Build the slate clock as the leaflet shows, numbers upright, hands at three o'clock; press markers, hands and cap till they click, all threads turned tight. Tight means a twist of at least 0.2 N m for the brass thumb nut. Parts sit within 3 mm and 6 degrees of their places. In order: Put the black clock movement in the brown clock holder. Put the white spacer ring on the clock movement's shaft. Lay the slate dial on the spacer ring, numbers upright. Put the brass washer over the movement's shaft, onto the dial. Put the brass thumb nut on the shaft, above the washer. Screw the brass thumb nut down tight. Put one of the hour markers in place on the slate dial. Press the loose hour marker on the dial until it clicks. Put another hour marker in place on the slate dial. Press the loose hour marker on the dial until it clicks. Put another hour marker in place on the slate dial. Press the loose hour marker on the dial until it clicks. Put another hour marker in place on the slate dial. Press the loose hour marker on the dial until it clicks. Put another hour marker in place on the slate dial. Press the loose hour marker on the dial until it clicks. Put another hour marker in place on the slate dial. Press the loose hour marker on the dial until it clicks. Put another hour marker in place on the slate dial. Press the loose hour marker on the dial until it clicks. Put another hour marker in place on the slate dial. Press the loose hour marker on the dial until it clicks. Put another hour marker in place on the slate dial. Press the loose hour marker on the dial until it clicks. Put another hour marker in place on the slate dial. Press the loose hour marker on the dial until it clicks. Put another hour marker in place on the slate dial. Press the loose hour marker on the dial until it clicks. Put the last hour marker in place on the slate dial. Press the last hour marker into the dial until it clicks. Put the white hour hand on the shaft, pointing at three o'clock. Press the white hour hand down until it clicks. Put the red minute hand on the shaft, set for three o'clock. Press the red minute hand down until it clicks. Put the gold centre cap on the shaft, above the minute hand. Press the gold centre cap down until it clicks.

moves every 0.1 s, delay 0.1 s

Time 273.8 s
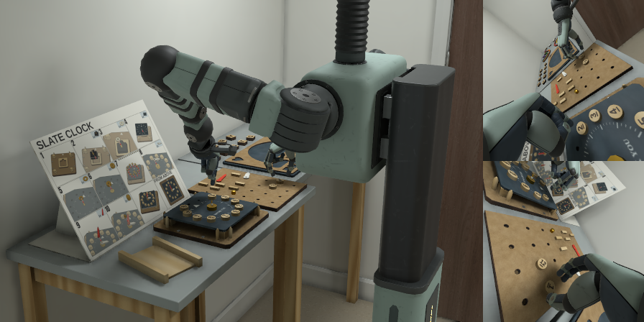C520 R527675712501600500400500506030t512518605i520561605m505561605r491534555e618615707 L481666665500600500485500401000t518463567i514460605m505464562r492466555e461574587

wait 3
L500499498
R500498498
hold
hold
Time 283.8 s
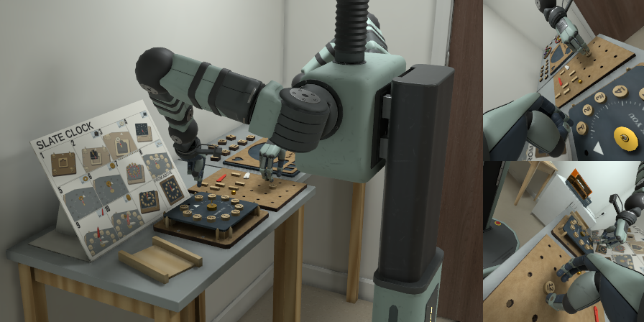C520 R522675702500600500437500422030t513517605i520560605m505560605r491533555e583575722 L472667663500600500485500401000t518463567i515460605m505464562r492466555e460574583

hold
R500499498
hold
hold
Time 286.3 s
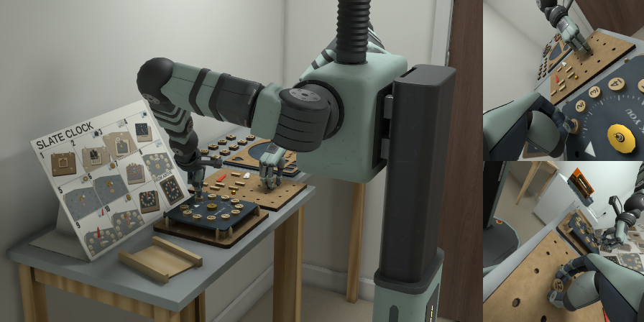C520 R522681702500600500438500422020t513522605i520555605m505555605r491533555e579578723 L472674664500600501486501401000t518463567i515464603m505464562r492466555e459580585

Rt500501500i500500499m500499500 Li498490503
Rt500505498i500499499m500497498r500501499
Rt500504498r500500497 L500509495i498491503
R500496499t500504499i500498500m500496499 L500503495
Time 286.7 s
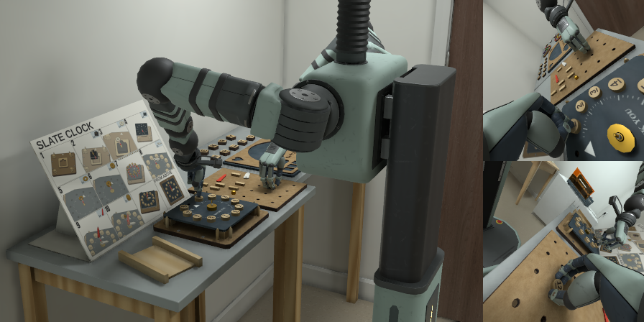C520 R522681702500600500438500422016t513525604i520553605m505554605r491534555e579578723 L472673664500600501486501401000t518463567i515463604m505464562r492466555e459580585

R500491499r500500498 L500495495i498490503
R500485499501501500500r500501498 L499487496
R499480498501502501500 L498479495i499497501
R496471494500505500500 L494478485i501504499
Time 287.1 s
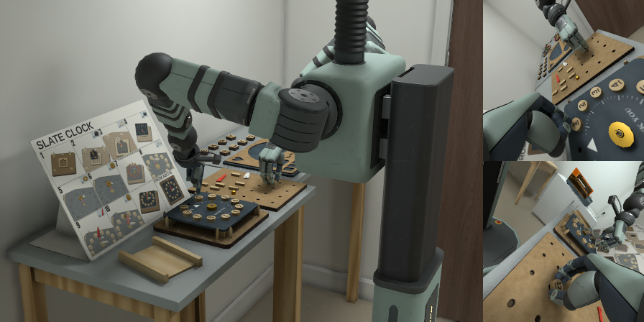C520 R521676702500600501437501422016t513524604i520553605m506554605r491534552e581576722 L472670663500600500486500401000t518463567i513453606m505464562r492466555e459577584

R490466489500508500500e514490496 L488482475i501506498e493489473
R478473480500509500500 L480490465
R467485473500509500500 L475496458
R461494469500509499500 L473500456
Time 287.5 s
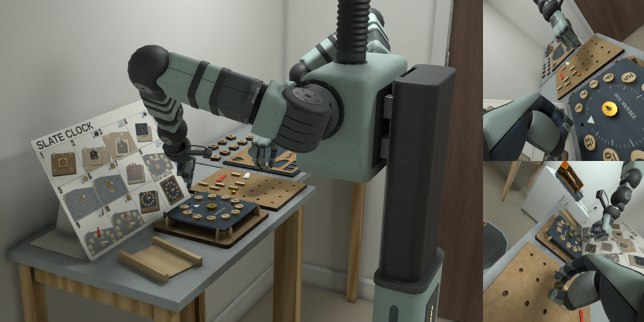C520 R514665696500600500428500430016t513524604i520553605m506554605r491535551e585572721 L465664651500600500486500401000t518463567i514459604m505464562r492466555e457572573

R460499468501509500500t500505499r500500499 L474500458
R461500469501509501500t500506499i499498500 L478500462
R462499468500509501500m500496499 L482499467
R462499468500509500500i499497499r500501499 L486499473
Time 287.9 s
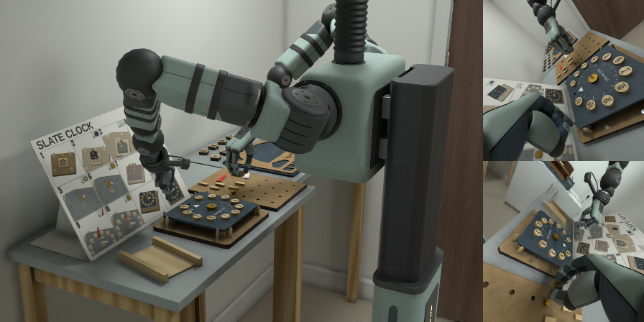C520 R497664682500600501419501441016t513525605i520553605m506554605r491535550e566569719 L454664633500600500486500401000t518463567i514460604m505464562r492466555e456570557

R461499468500509500500t500506498 L489499479
R461500468500509501500t500505499e455503482 L494500488e500504490
R461500469500509501500i500499500m500497499e458504480 L498500496
R463501470500509501500e459506477
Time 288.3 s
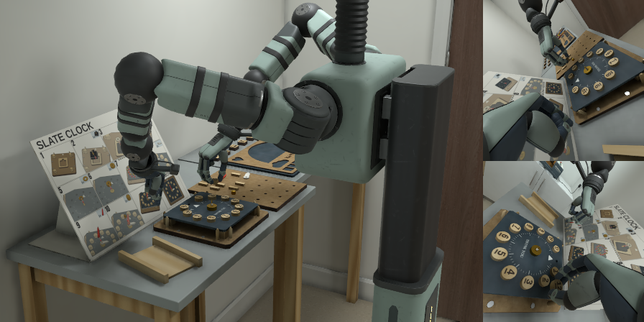C520 R479664668501600500412501452016t513524605i520552605m506553606r491536549e545568712 L450664626500600500486500401000t518463567i514459604m505464562r492466555e456570549

R467503472500509501500t500505499r500499501
R476509479500510500500
R485513487500509500500
R494513495501507501500
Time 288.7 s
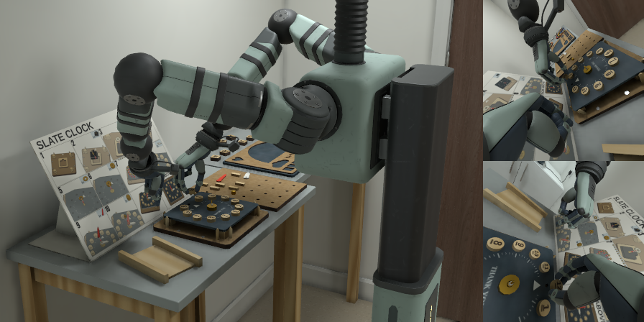C520 R466667657501600500406501465016t513524605i520552605m506553606r491535550e529571702 L450664626500600500486500401000t518463567i514459604m505464562r492466555e456570548

R500511499501505501500
R502506501500503501500
R501502501
R501500500500500500500
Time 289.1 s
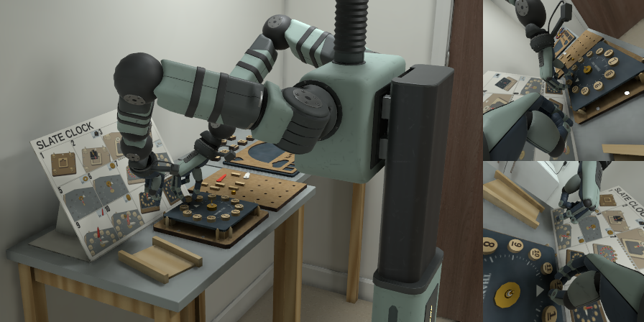C520 R465671656500600500404500472016t513524605i520552605m506553606r491535550e526574700 L450664626500600500486500401000t518463567i514459604m505464562r492466555e456570548

hold
hold
hold
R502500501
R502500502 L502499501
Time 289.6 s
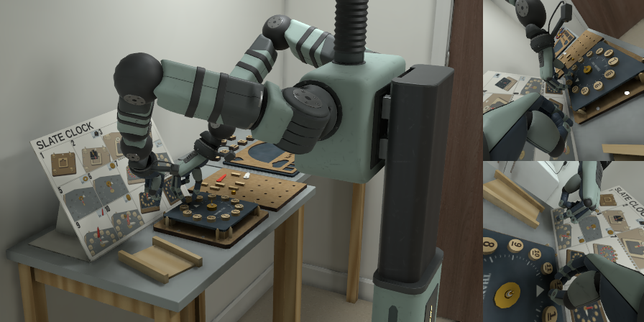C520 R465671656500600500404500471016t513524605i520552605m506553606r491535550e526574700 L450664626500600500486500401000t518463567i514459604m505464562r492466555e456570549

hold
hold
hold
R502501499500498500500
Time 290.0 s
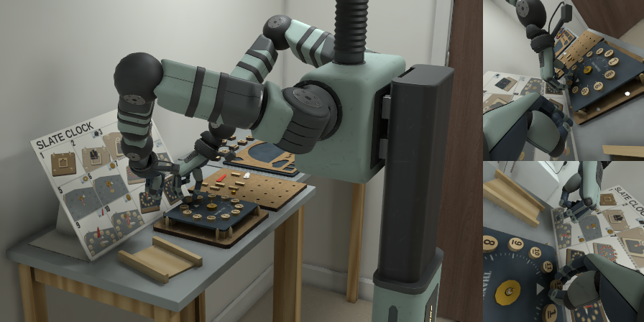C520 R465671657500600500404500471016t513524605i520552605m506553606r491535550e526574700 L450664626500600500486500401000t518463567i514459604m505464562r492466555e456570549

R502503499499496501500
R502504499
R502504500500499500500
hold
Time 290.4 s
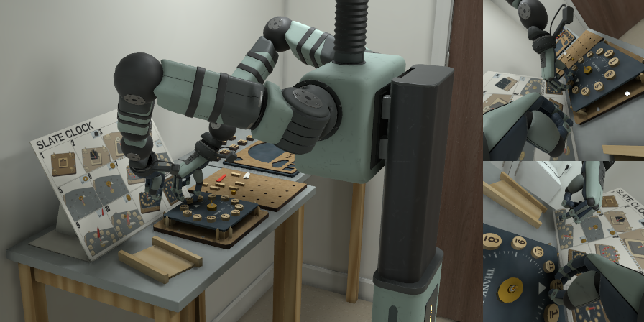C520 R465673656499600499405499468016t513524605i520552605m506553606r491535550e526576701 L450664626500600500486500401000t518463567i514459604m505464562r492466555e456570549

hold
R501500500
hold
hold
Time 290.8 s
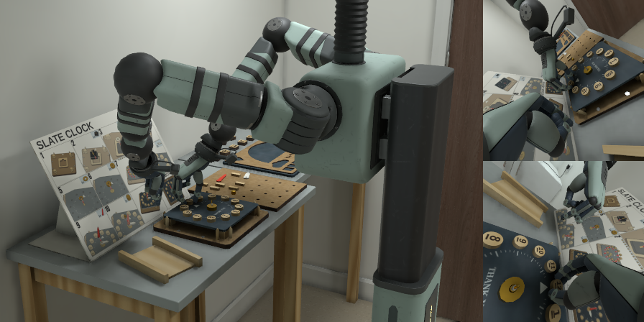C520 R465673656500600500405500468016t513524605i520553605m506554606r491535550e526576701 L450664626500600500486500401000t518463567i514459604m505464562r492466555e456570549

R501501500
R501502500t500503499m499498499
Rt500501500i500499500m500499500
Rt500499500i500501500m500501500
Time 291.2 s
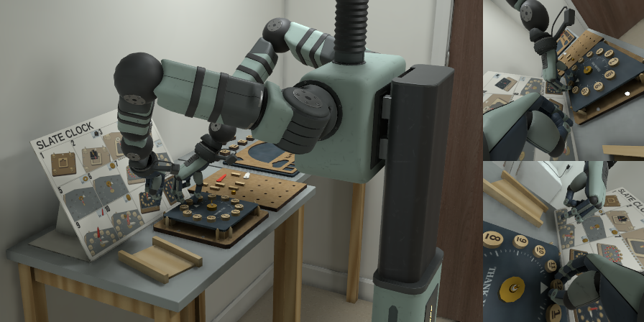C520 R465674656500600500405499468016t513524605i520552605m505554605r491535550e526576701 L450664626500600500486500401000t518463567i514459604m505464562r492466555e456570549

hold
Rt500499500i500502500m500502500
Rt500499500
Rt500496500i500503500m500504500
Rt500494500i500504500m500506500
Rt500494500
Rt500495500i500503500m501505501
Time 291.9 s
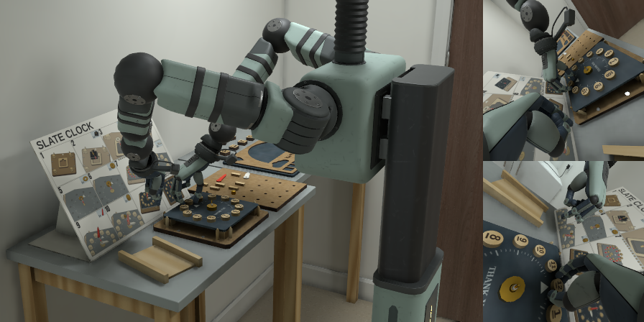C520 R465674656500600500405500468023t513521605i520556605m505557605r491535550e526576701 L450664626500600500486500401000t518463567i514459604m505464562r492466555e456570549

hold
R501496499
R501492499t500501500
R500488500t500502500m499500500r500500501
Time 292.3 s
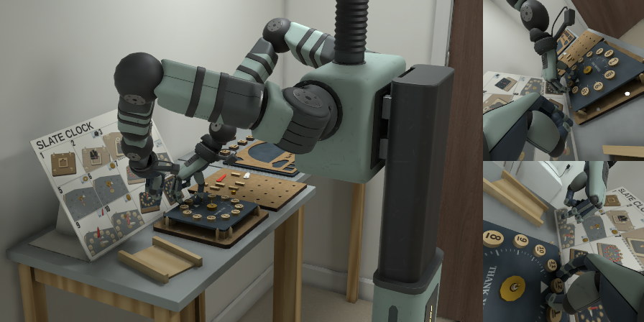C520 R466673656500600500405500468030t513517605i520559605m506561606r491535550e526576701 L450664626500600500486500401000t518463567i514459604m505464562r492466555e456570549

R501486500t500503500m499498499r500499503
R502486500m499497499r500499504
R501488500
Rt499501500r500500502
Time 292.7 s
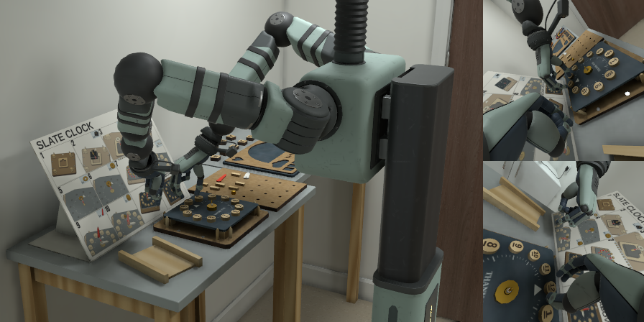C520 R466668656500600500405500468028t513519605i520559605m505560605r491534553e527572701 L450664626500600500486500401000t518463567i514459604m505464562r492466555e456570549

hold
R501499500
hold
hold
Rt513505500i501509501m500504501r500500502
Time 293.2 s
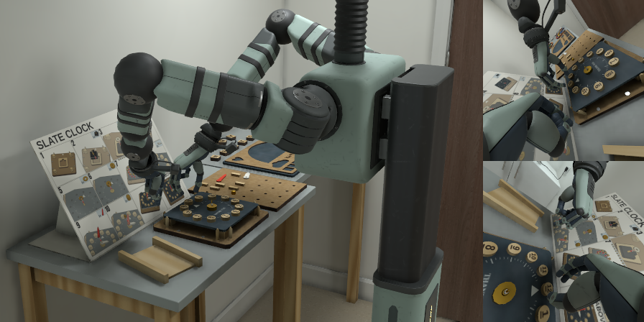C520 R465666656500600500405500468026t512520604i520559605m505559605r491534555e528571701 L450664626500600500486500401000t518463567i514459604m505464562r492466555e456570549

Rt533520494i502528497m500519503r500499513
Rt542537481i502546489m500547497r498521540
Rt531549468i501549478m499557485r495564540
Rt503551462i500531482m498546480r494582515
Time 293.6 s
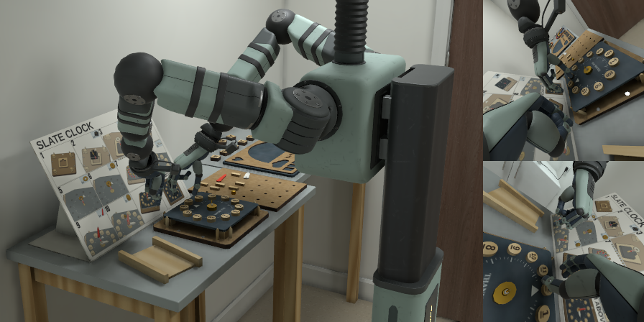C520 R465666656500600500405500468034t544536600i522586603m505580609r491533572e528571701 L450664626500600500486500401000t518463567i514459604m505464562r492466555e456570549

Rt493533473i500514488m498521487r496569486
Rt490516488i500506494m499509492r499526488
Rt495503499i497494505m500497502r500506495
Rt496490507i492469520m499463516r501480512
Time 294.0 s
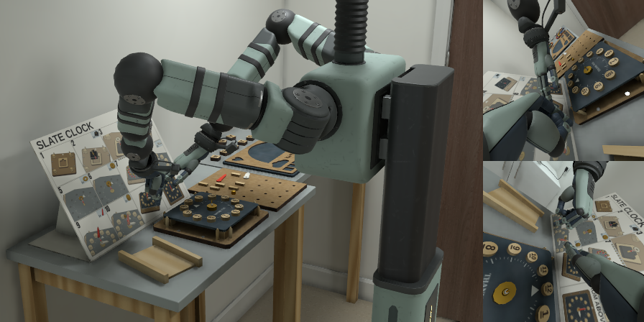C520 R465666656500600500405500468024t551585563i522618585m503624590r485617587e528571701 L450664626500600500486500401000t518463567i514459604m505464562r492466555e456570549

Rt490477511i493441523m500424503r503444510
Rt481466507i495437513m502421471r505423482
Rt474463497i500451501m502451461r505440460
Rt480473495i501475497r503473462
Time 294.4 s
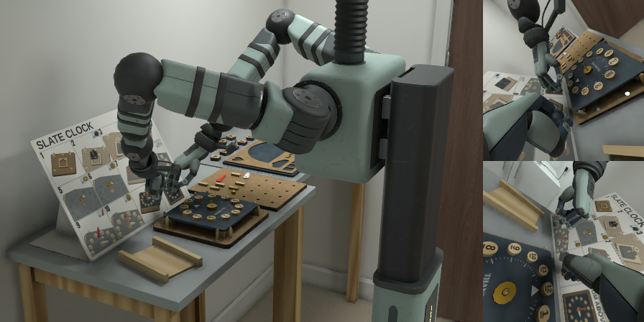C520 R465667656500600500405500468000t539566574i514566608m503552594r489560597e528571701 L450664626500600500486500401000t518463567i514459604m505464562r492466555e456570549

Rt488486497
Rt495495498i500497499m500499495r500499494
R502500501t498498499m501500495r500500496 L502500501
R507500509500502500500i500497499 L505500507
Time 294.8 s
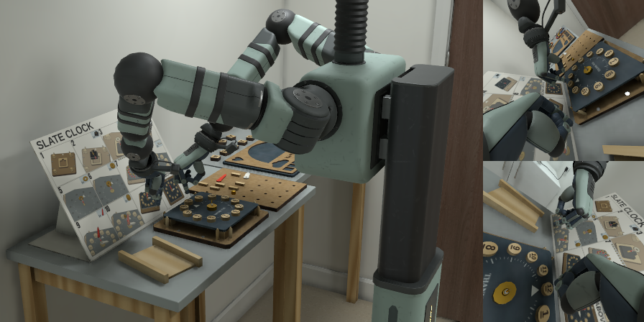C520 R465666656500600500405500468000t520539569i514543605m505537566r492533559e528571701 L450664626500600500486500401000t518463567i514459604m505464562r492466555e456570549

R513499520500504500500t499499499i500499500 L509499514
R518499529500506500500t499499499r500500499e522501519 L513499521
R522499535500509500500 L516499528
R524500540500511500500t499500500 L520499535
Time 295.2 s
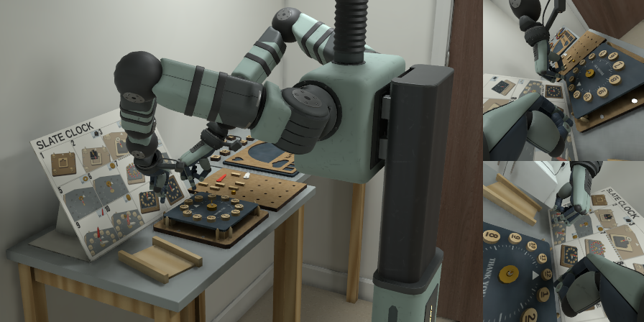C520 R470666664500600500404500473000t519538568i514540605m506537562r492533556e534570706 L453664632500600500486500401000t518463567i514459604m505464562r492466555e456570554

R525499543500511500500t499500500 L523499540
R526499543500510500500 L522500538
R527500542500510500500 L519501532501501501500
R526500542500511500500e539505515 L514505524
